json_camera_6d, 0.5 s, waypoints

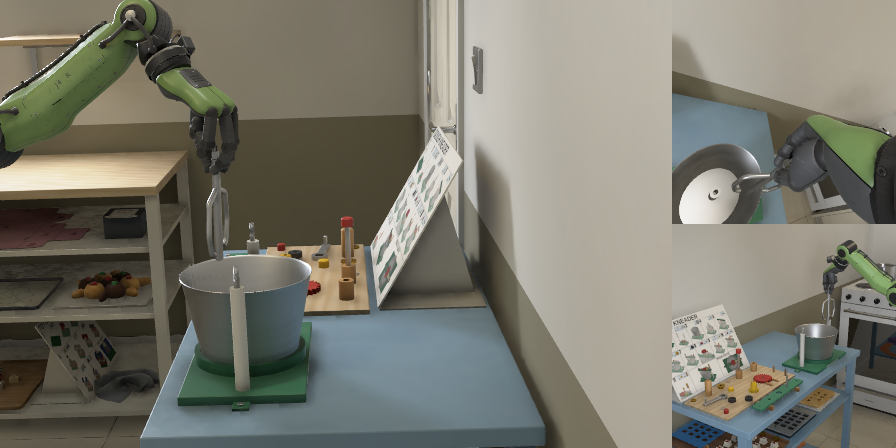R -172 -85 1395, 3 97 24, 82 12 -56, 3, tips 15 38 124, 24 56 126, 6 56 125, -10 43 56. Base. Camera 571, -3 -97 -24
{"arm": {"position": [-0.172, -0.085, 1.395], "rotation": [0.573, -0.215, 0.791, 0.819, 0.115, -0.562], "gripper": 0.003, "thumb": [0.015, 0.038, 0.124], "index": [0.024, 0.056, 0.126], "middle": [0.006, 0.056, 0.125], "ring": [-0.010, 0.043, 0.056]}, "base": [0.000, 0.000, 0.000]}

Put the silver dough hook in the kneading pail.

{"arm": {"position": [-0.139, -0.018, 1.465], "rotation": [0.404, -0.235, 0.884, 0.914, 0.064, -0.401], "gripper": 0.000, "thumb": [0.016, 0.048, 0.121], "index": [0.022, 0.050, 0.123], "middle": [0.006, 0.052, 0.123], "ring": [-0.010, 0.042, 0.056]}, "base": [0.000, 0.000, 0.000]}
